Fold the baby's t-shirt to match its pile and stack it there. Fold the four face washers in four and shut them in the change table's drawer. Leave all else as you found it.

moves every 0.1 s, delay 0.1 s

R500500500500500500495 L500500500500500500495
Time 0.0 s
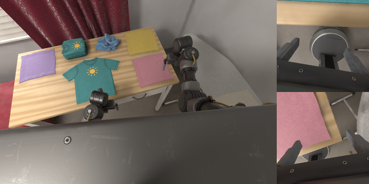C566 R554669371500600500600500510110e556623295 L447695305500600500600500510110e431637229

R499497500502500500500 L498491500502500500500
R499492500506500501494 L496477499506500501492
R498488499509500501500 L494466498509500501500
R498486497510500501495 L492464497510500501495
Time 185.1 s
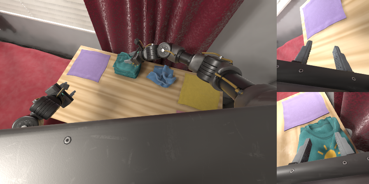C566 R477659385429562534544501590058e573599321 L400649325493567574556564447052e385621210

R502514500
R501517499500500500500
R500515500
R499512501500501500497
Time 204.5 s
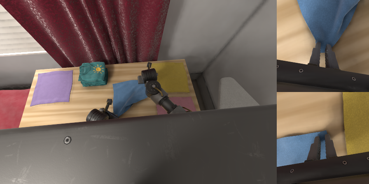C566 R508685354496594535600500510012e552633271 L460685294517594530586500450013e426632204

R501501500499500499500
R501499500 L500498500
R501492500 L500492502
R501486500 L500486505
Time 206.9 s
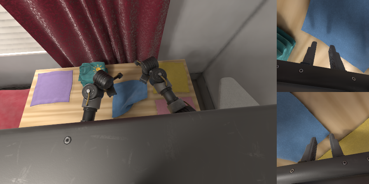C566 R508678353496599515544489589030e548631277 L455676332500599514541513410030e439635251

R498503503493483498500 L500505518493508500500
R499505502493483498500 L501506518493508500500
R499505503493483498500 L501507518493508500500
R499506503493483498503 L502507517493508500503
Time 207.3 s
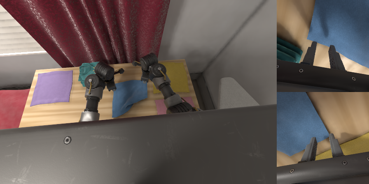C566 R508679354497600504522497598030e543628282 L455678340501600504531504405030e443631263

R500505503493483498500 L502508517493508500500
R500505502494486498500 L501507514494507500500
R499502501497492499500 L500503508
L500500502499501500500
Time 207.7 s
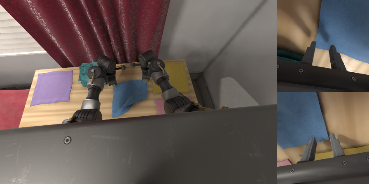C566 R508682355500600494499506600033e540625288 L456682346501600494520494402033e442627275

hold
R500500499
hold
hold
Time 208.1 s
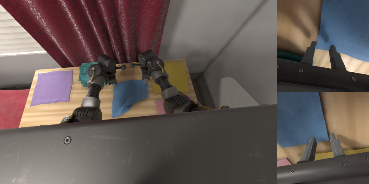C566 R508682355500600493497507600033e540624289 L456682347501600493519493402033e442626277

hold
hold
hold
hold
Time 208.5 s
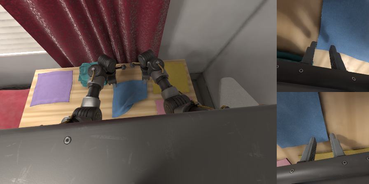C566 R508682355500600493497507600033e540624289 L456682347501600493519493402033e442626276

R500504499 L500505500
R501509499 L500510500
R501512498 L500512500
R500510497 L499510500
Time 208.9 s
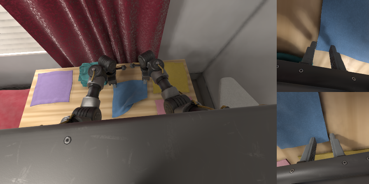C566 R508684355500600493497507600033e540624289 L456684347501600493519493402033e441626276

R500506498 L500506500
R500502499500500500494 L500502499500500500494
R500501498
R500501498500500500490 L501501498500500500490
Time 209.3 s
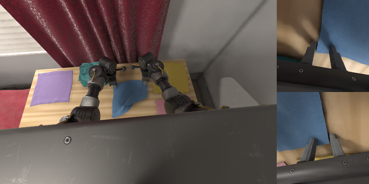C566 R508686354500600493497507600031e541624289 L456686347501600493519493402033e440626277

R500502498 L501501498
R500502498500500500497 L501502498500500500495
R500502497 L500502498
R500502497500500500495 L500502498500500500495
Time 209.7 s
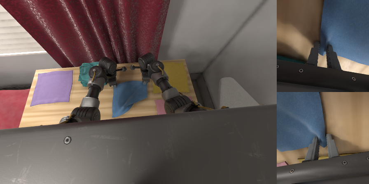C566 R508686354500600493497507600019e541625288 L456686346501600493519493402018e440626277

L500502497
R500502498500500500496 L501502497500500500496
R500502497 L501502497
R501502497500500500497 L501502497500501500497
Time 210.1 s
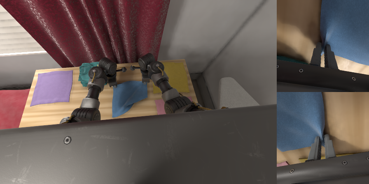C566 R508686353500600493497507600010e541625287 L456686346501600493519493402009e441627275

R501502497 L500502497
R501502497 L500502497
L500502497
R500502497 L501502497
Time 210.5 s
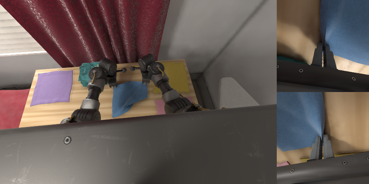C566 R508686352500600493497507600005e541626286 L456686345501600494518494402005e441627274

L501502497499500500490
L500502498
hold
hold
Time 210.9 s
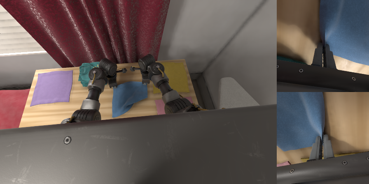C566 R508686351500600493497507600005e541626285 L456686344501600493518493402004e441627274

R501494501505499500500 L500494502505500501500
R501485502510499500500 L499485504511501501500
R501479503514499500500 L499479505514502502500
R501477503514499501500 L500477504514502502500
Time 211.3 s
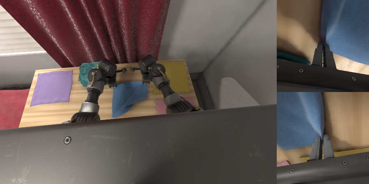C566 R508682351500600502496498600005e543628282 L456682345500600502517502402004e440629270

R501478503514498501500 L500478504514501502500
R500478505514498501500 L500478505514501502500
R500479504514498501500 L500478506514502502500
R500477505514499501500 L500477506514502502500
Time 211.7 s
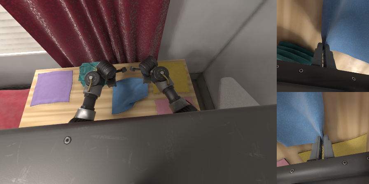C566 R508673353498598522494478597005e550631278 L456673347497598522515522404004e435631265

R500477504514499501500 L499477505514502501500
R500477504514499501500 L499477505514502501500
R500477504514498501500 L499477506514502502500
R500476505513498501500 L500477506513502502500
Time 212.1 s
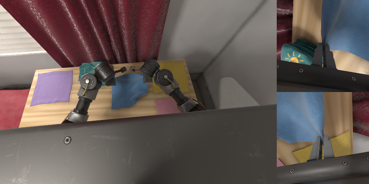C566 R508664355497591541493459591005e562631279 L456664349495591540512541409004e426632262

R499476505513498501500 L500476506514502502500
R499476505513499501500 L500477505513502501500
R500477504511499501500 L499477505511501501500
R500476505509499501500 L499476505509500501500
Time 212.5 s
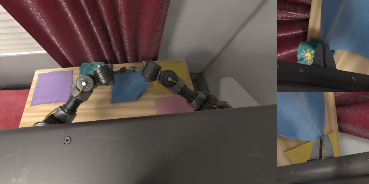C566 R508654356495582557492443582005e575626287 L456654351494582556508557418004e409628267

R499475505508500501500 L499475505509500501500
R500475505508500501500 L499475505509500501500
R499475505509500501500 L499475506509500500500
R499475505508500501500 L499475506508500500500
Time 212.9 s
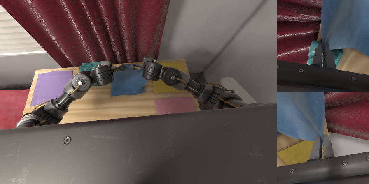C566 R508644358494575566492434574005e582620297 L456644353493575566508567426004e400622274

R500475505508500501500 L499475505508501501500
R500475505508500501500 L499474505508501501500
R500473505508500501500 L499473505508500501500
R499473505508500501500 L500473505508500501500
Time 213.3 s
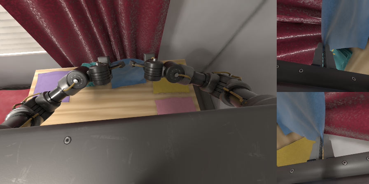C566 R508634360493566574493425566005e587610307 L455634355493567574507574434004e393615281

R499473505508500501500 L500472505509500501500
R500475506508500500500 L499475505508500501500
R500484504505500500500 L499484504505500501500
hold
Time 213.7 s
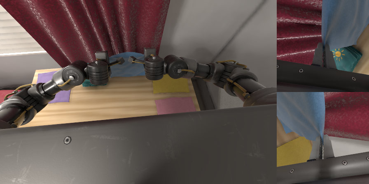C566 R507623362492558581494418557005e589601315 L455624357492558581506581442004e389607288

hold
hold
hold
hold
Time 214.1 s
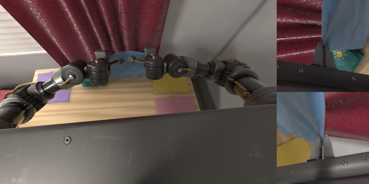C566 R507623363492557582494418557005e589600317 L455623357492558581505582443004e389606289

hold
hold
hold
hold
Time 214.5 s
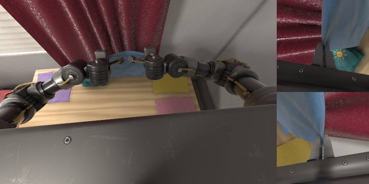C566 R507623363492557582494418557005e589600317 L455623357492558581505582443004e389606289

hold
hold
hold
hold
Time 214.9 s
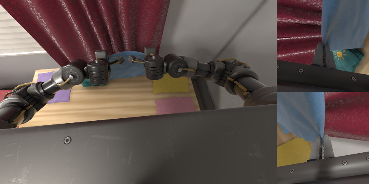C566 R507623363492557582494418557005e589600316 L455623357492558581505582443004e389606289

hold
hold
hold
hold
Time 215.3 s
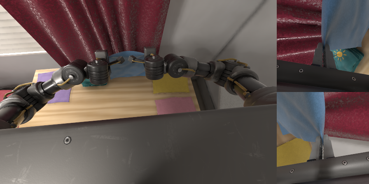C566 R507623363492557582494418557005e589600317 L455623357492558581505582443004e389606289

hold
hold
hold
hold
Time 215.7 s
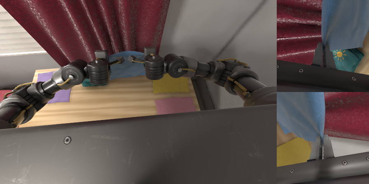C566 R507623363492557582494418557005e589600317 L455623357492558581505582443004e389606289

hold
hold
hold
hold
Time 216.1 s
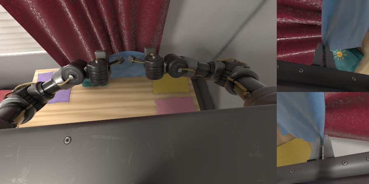C566 R507623363492557582494418557005e589600317 L455623357492558581505582443004e389606289

hold
hold
hold
hold
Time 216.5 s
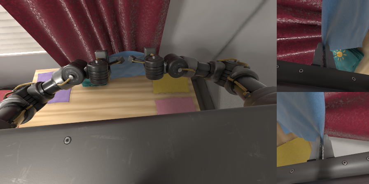C566 R507623363492557582494418557005e589600317 L455623357492558581505582443004e389606289

hold
hold
hold
R501502493 L501502493
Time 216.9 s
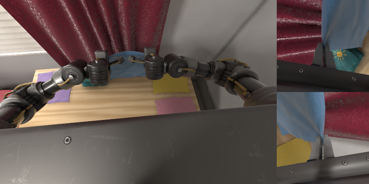C566 R507623363492557582494418557005e589600317 L455623357492558581505582443004e389606289

R501505486499500500500e503499500 L502504486500500500500
R502508481498500500500e503500499 L502507481499500500500
R502510480498500500500e502502498 L501510481498500500500
R502512480498500500500e501501498 L501512480
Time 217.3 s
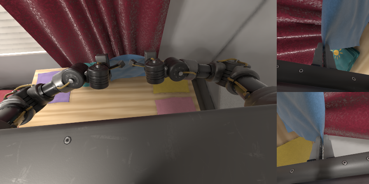C566 R508625357492559581494419558005e589599316 L456625352492559581505581442004e388607288

R502513481e501501499 L501513481498500500500
R502516481497500499500e500503497 L502515481497500499500
R502518480496500499500e500507495 L502518480496499499500
R502521479496500500500e500507494 L502520479497499500500
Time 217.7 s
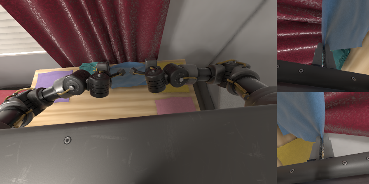C566 R509631349492561579494421561005e590600316 L456631344493561579506579439004e388608285

R502523479496500500500e500506495 L502523479496500500500
R502524479496500500500 L502524480496500500500
R502524480495500499500 L502525480495500500500
R502524480495500499500 L502525480495500500500
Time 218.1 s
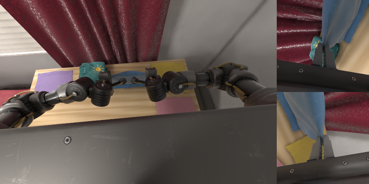C566 R510640341492565575494424565005e589602314 L457640336492565575507576435004e387609284

R502524480494500499500 L502524480494500499500
R502523480494500500500 L502523480493500499500
R502524480493500500500 L502523480493500499500
R502523481493500499500 L502523481493500499500
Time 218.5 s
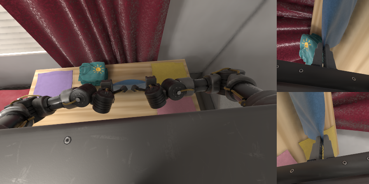C566 R510650333493571570493430571005e589605311 L458650328493571570507570429004e388612281

R502523482493500499500 L502523482494500499500
R501523483494500499500 L502524482493500500500
R502522484494500500500 L502523483494500500500
R501514489 L501515489496500500500
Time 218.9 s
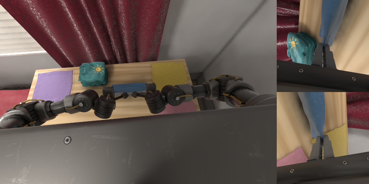C566 R511659326494577563492436577005e590610306 L459659321493577563508563423004e388614277

hold
hold
R500500500
hold
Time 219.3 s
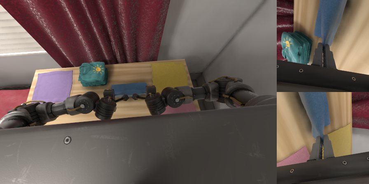C566 R511661324494579562492438578005e590611304 L459662319493579562508562422004e388615276

R500495503501500500500 L500494503501500500500
R499481511504500500500 L499481511504500500500
R498469519507500500500 L498470518507500500500
R498466522509500501500 L497466521508500501500
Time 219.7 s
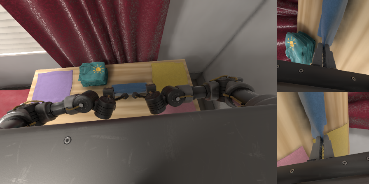C566 R511657327494576564492435576005e590611305 L459657322493576564508565424004e388615276

R498469521508500501500 L498469521508500501500
R498472520507500501500 L498472521508500501500
R498475519507500500500 L499474520508500501500
R498478518507500500500 L498477518507500501500
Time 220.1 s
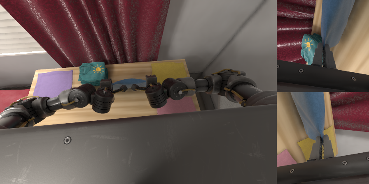C566 R510645335493569572493428569005e590606310 L458645330493569572507572431004e388613279

R498483515506500500500 L498482516506500500500
R499490509 L499490509
hold
hold
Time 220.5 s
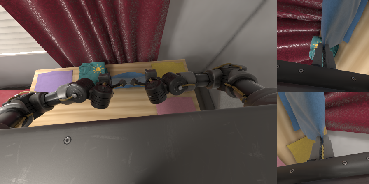C566 R510639340493564576493424564005e589602314 L457639335493564576507576436004e387610283

hold
L500500500
hold
hold
